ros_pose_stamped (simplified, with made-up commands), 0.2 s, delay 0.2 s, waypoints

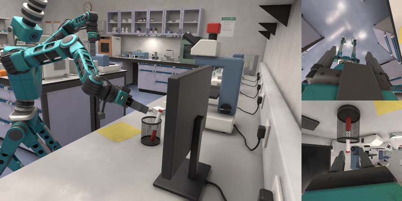R 570 -599 142, 88 2 -47, -12 98 -18, 44. L 410 -11 316, 0 0 -100, 0 -100 0, 94. Camera 363 -1320 388, 31 91 -27, 95 -30 5
right_pose: {position: {x: 0.5696, y: -0.5994, z: 0.1423}, orientation: {x: -0.098, y: 0.850, z: -0.048, w: 0.515}}
right_gripper: {position: 0.0444}
left_pose: {position: {x: 0.4098, y: -0.0111, z: 0.3164}, orientation: {x: 1.000, y: 0.001, z: 0.000, w: 0.000}}
left_gripper: {position: 0.0940}

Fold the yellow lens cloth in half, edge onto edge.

right_pose: {position: {x: 0.5546, y: -0.5741, z: 0.1309}, orientation: {x: -0.288, y: 0.865, z: -0.119, w: 0.393}}
left_pose: {position: {x: 0.4099, y: -0.0114, z: 0.3163}, orientation: {x: 1.000, y: 0.001, z: 0.000, w: 0.000}}
